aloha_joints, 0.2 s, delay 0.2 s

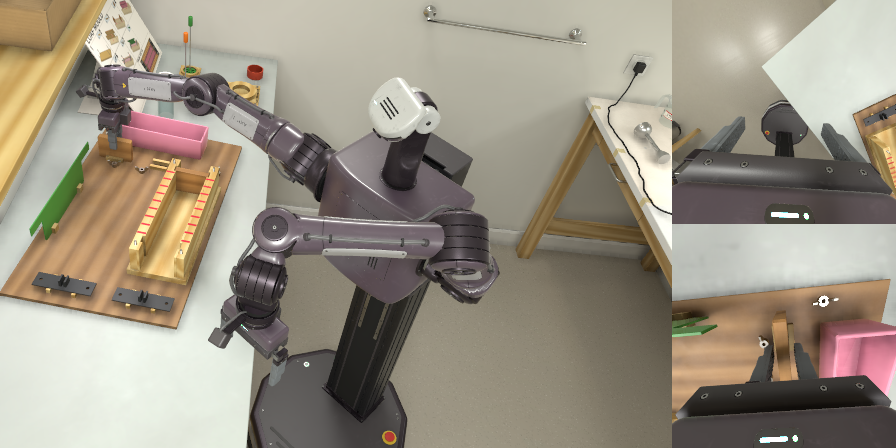R joints -41 103 -31 31 -39 63 -59, 174 -847 74, 1 0 -100, -82 -57 -1, 28. L joints 143 6 -127 80 -74 57 154, 510 52 328, 0 0 -100, 0 -100 0, 110. Torso joints 730. Base. Camera 990 458 1280, -61 -38 -69, -65 74 17
[2.500, 0.103, -2.222, 1.389, -1.293, 0.993, 2.681, 1.00, -0.714, 1.790, -0.545, 0.547, -0.673, 1.102, -1.030, 0.26, 0.730, 0.000, 0.000, 0.000]

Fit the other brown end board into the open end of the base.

[2.500, 0.102, -2.222, 1.389, -1.293, 0.993, 2.681, 1.00, -0.722, 1.792, -0.543, 0.547, -0.667, 1.106, -1.023, 0.00, 0.730, 0.000, 0.000, 0.000]
